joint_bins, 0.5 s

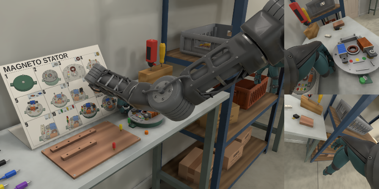R joints 82 30 -107 131 35 -89 107, 384 -30 109, 0 0 -100, 100 0 0, 86, tips 15 -4 125, 24 97 125, 6 98 125, -10 40 66. L joints 17 45 4 60 82 -85 -67, 488 516 4, -13 -19 -97, -70 71 -4, 0, tips 17 -36 106, 19 -53 107, 7 -44 71, -10 -41 62. Torso joints 407. Base. Camera -473 733 529, 88 -25 -41, -27 -96 1

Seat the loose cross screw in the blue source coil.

128 128 128 128 128 128 128 229 128 128 128 128 128 128 128 128 128 128 128 128 129 128 127 129 127 128 130 0 128 128 128 128 128 128 128 128 128 128 128 128 128 128 128 128
